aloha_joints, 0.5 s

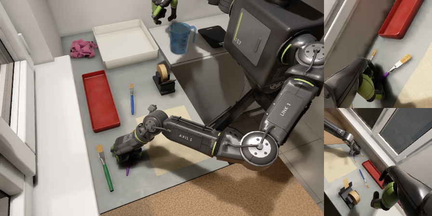R joints 96 64 -55 138 87 -91 54, 355 -184 303, 9 2 -100, 94 33 9, 20, tips 17 22 106, 17 72 108, 6 43 74, -10 40 66, -22 39 59. L joints 66 31 -79 80 42 -56 31, 618 145 -3, 9 18 -98, -92 39 -1, 17, tips 17 -24 106, 17 -70 107, 6 -44 74, -9 -40 66, -21 -39 59. Torso joints 435. Base. Camera 638 548 743, -23 -60 -77, -94 35 1
[1.160, 0.547, -1.384, 1.398, 0.726, -0.983, 0.546, 0.18, 0.017, -0.024, 0.106, 0.017, -0.070, 0.107, 0.006, -0.044, 0.074, -0.009, -0.040, 0.066, -0.021, -0.039, 0.059, 1.681, 1.117, -0.960, 2.413, 1.525, -1.588, 0.951, 0.21, 0.017, 0.022, 0.106, 0.017, 0.072, 0.108, 0.006, 0.043, 0.074, -0.010, 0.040, 0.066, -0.022, 0.039, 0.059, 0.435, 0.000, 0.000, 0.000]

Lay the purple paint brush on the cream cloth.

[1.159, 0.547, -1.385, 1.399, 0.728, -0.986, 0.545, 0.09, 0.017, -0.030, 0.106, 0.018, -0.062, 0.108, 0.006, -0.044, 0.074, -0.009, -0.040, 0.066, -0.021, -0.040, 0.059, 1.682, 1.116, -0.960, 2.412, 1.525, -1.588, 0.951, 0.21, 0.017, 0.022, 0.106, 0.016, 0.071, 0.108, 0.006, 0.043, 0.074, -0.010, 0.040, 0.066, -0.021, 0.039, 0.060, 0.435, 0.000, 0.000, 0.000]
